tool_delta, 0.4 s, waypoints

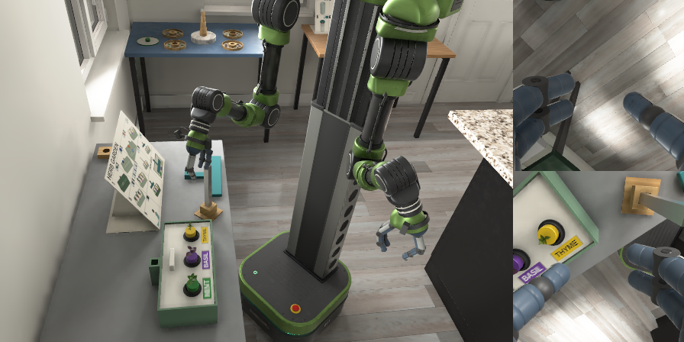R -137 835 992, 0 100 -1, 39 1 92, 45, tips 0 -32 145, 12 30 146, -12 31 147. L 423 814 677, 0 100 1, 81 0 -58, 38, tips 0 29 145, 12 -27 146, -12 -27 146. Base. Camera 1916, 4 64 77, 100 -6 0

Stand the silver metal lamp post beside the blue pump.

R521594489499500518499t500499500i500500500m500500500 L499500500500500500499t500500500i500500500m500500500 B500500500
